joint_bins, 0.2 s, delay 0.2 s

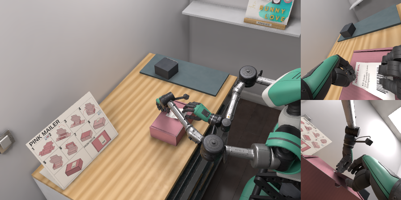R joints 106 7 -105 103 -6 -99 98, 589 96 977, 86 -8 -50, 50 6 86, 21, tips 14 27 124, 21 63 125, 4 63 126, -13 64 122, -27 66 110. L joints 110 28 -85 58 103 -63 -21, 701 103 954, 1 -2 -100, -65 76 -2, 0, tips 18 -41 123, 21 -56 125, 4 -56 125, -13 -57 122, -27 -59 109. Torso joints 156. Base. Camera 81 1121 2173, 42 -59 -69, -85 -51 -8

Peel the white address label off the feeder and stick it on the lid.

128 137 126 142 123 134 136 47 128 128 128 128 128 128 128 128 128 128 128 128 128 128 128 128 128 128 128 128 128 128 15 127 129 128 128 128 128 128 128 128 128 128 128 128 128 128 128 128 128 128
